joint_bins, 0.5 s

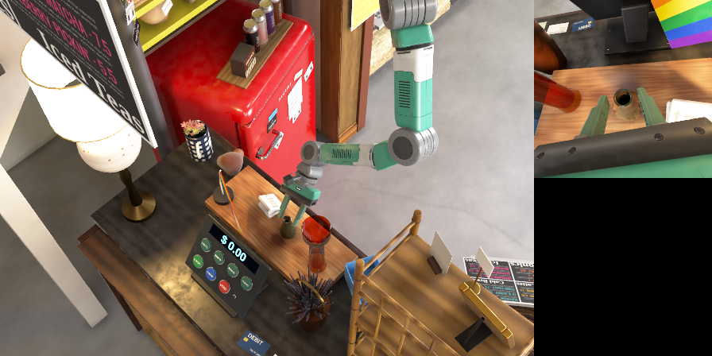R joints 42 43 141 91 21 -66 69, -121 -375 1001, 2 -72 -69, -100 -2 0, 44. Torso joints 570. Base. Camera 541 -1153 2783, -38 40 -83, 80 60 -7

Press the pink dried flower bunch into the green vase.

118 135 141 156 129 109 130 103 128 128 128 128
